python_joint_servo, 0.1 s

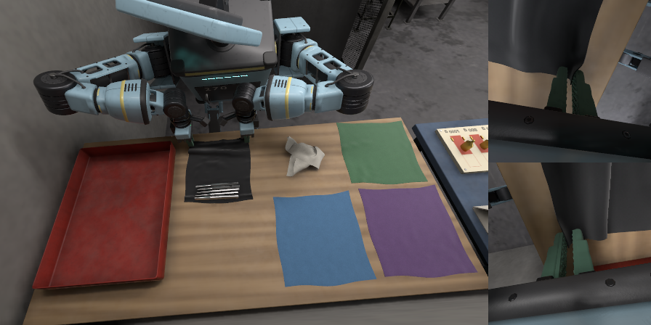R joints 146 44 -109 143 -81 75 6, 320 -162 871, -1 0 -100, 100 -1 -1, 10. L joints 135 23 -98 132 -83 80 18, 325 55 869, 0 0 -100, -100 0 0, 8. Torso joints 325. Base. Camera 862 28 1597, -51 1 -86, 8 100 -4
right.servo_j([2.553, 0.765, -1.906, 2.496, -1.410, 1.312, 0.100])
right.gripper.move(0.010)
left.servo_j([2.363, 0.399, -1.703, 2.307, -1.450, 1.399, 0.312])
left.gripper.move(0.008)
torso.move(0.325)
base.move(0.000, 0.000, 0.000)

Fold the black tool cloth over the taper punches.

right.gripper.move(0.021)
left.servo_j([2.363, 0.399, -1.702, 2.308, -1.450, 1.399, 0.313])
left.gripper.move(0.022)
